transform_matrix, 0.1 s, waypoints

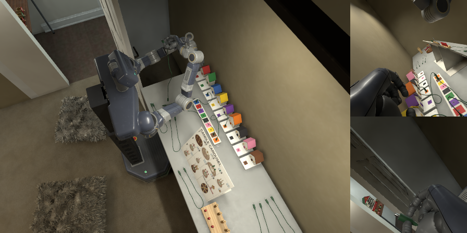R 340 202 634, -85 48 -22, 50 87 -1, 1, tips 18 34 107, 19 56 108, 7 45 62, -10 43 56, -22 42 51. L 580 188 282, 0 -50 -87, -1 87 -50, 12, tips 18 -28 106, 18 -65 107, 7 -44 75, -10 -41 66, -21 -39 59. Base. Camera 79 -742 1607, 14 43 -89, 93 -37 -3
right matrix: -0.187 0.496 -0.848 0.340 0.113 0.868 0.483 0.202 0.976 -0.006 -0.219 0.634; gripper: 0.001; thumb: 0.018 0.034 0.107; index: 0.019 0.056 0.108; middle: 0.007 0.045 0.062; ring: -0.010 0.043 0.056; little: -0.022 0.042 0.051
left matrix: -1.000 -0.012 0.003 0.580 -0.012 0.865 -0.501 0.188 0.003 -0.501 -0.865 0.282; gripper: 0.012; thumb: 0.018 -0.028 0.106; index: 0.018 -0.065 0.107; middle: 0.007 -0.044 0.075; ring: -0.010 -0.041 0.066; little: -0.021 -0.039 0.059
base: 0.000 0.000 0.000

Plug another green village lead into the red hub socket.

right matrix: -0.185 0.501 -0.846 0.342 0.112 0.866 0.488 0.212 0.976 -0.004 -0.216 0.647; gripper: 0.000; thumb: 0.019 0.042 0.102; index: 0.020 0.047 0.103; little: -0.021 0.042 0.051
left matrix: -1.000 -0.013 0.006 0.579 -0.014 0.866 -0.500 0.188 0.001 -0.501 -0.866 0.283; thumb: 0.018 -0.027 0.106; middle: 0.007 -0.044 0.074; ring: -0.011 -0.040 0.066; little: -0.022 -0.039 0.060
